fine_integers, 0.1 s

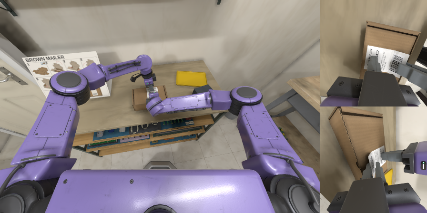R 539 43 947, 76 12 -64, 63 10 77, 14. L 618 58 938, 3 -13 -99, -99 -16 -1, 0. Base. Head 0 57. Camera 117 0 1496, 54 0 -84, 0 -100 0
53901,4274,94677,15785,18568,8672,1432,61805,5810,93768,23272,-19772,1625,0,0,0,0,-3,10015

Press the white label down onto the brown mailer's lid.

54017,4261,94619,15819,18591,8629,1432,61810,5773,92940,23206,-19753,1597,0,-11,0,-3,18,9987
